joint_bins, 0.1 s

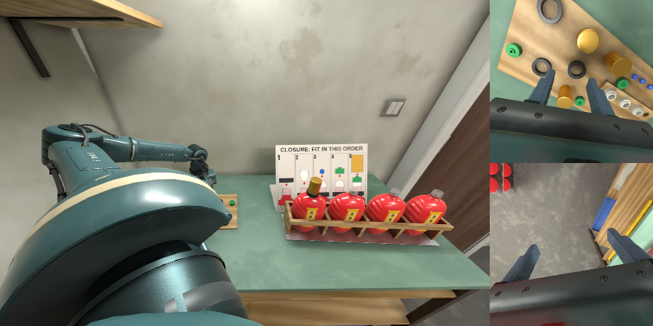R joints -23 125 34 115 -58 83 -140, 377 -298 343, 0 0 -100, 0 100 0, 110. L joints 77 112 -103 103 -91 65 -111, 220 588 95, 0 0 -100, -98 20 0, 52. Torso joints 439. Base. Head 56 32. Camera 79 74 588, 47 70 -54, 83 -56 0

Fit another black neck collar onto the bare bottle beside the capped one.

128 128 128 128 128 128 128 255 127 128 125 125 129 125 125 120 128 128 128 128 128 128
